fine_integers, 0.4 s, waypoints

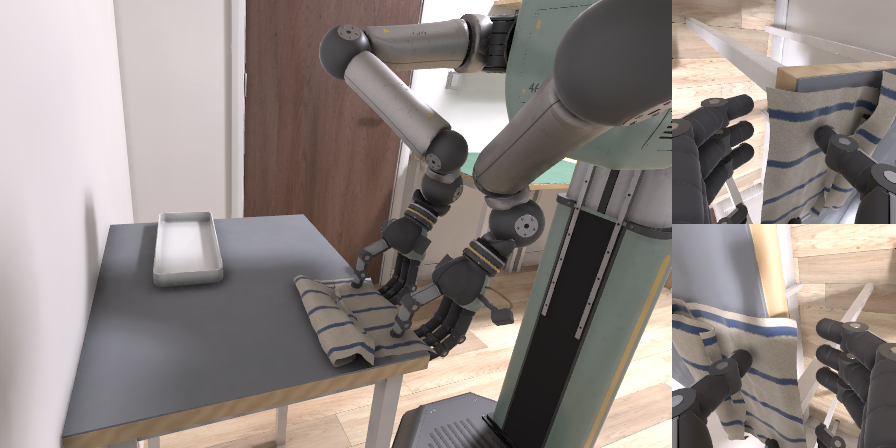R 404 -68 -3, 56 9 -82, -83 6 -56, 52, tips 0 -36 145, 23 34 146, 0 34 147, -23 34 146. L 407 78 -3, 57 -8 -82, 82 6 56, 49, tips 0 34 145, 23 -33 146, 0 -33 146, -23 -32 146. Base. Camera 754 513 380, -38 -85 -36, -92 38 9
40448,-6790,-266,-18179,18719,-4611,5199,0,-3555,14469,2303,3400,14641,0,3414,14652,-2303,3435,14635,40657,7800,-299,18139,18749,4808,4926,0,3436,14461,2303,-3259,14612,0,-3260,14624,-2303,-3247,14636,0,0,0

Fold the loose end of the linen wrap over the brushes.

41413,-6796,54,-18174,18709,-4606,4102,0,-2939,14483,2303,2819,14645,0,2783,14656,-2303,2853,14639,41626,7827,38,18143,18762,4793,4063,0,2749,14377,2303,-2902,14664,0,-2904,14676,-2303,-2941,14691,12,-10,-6
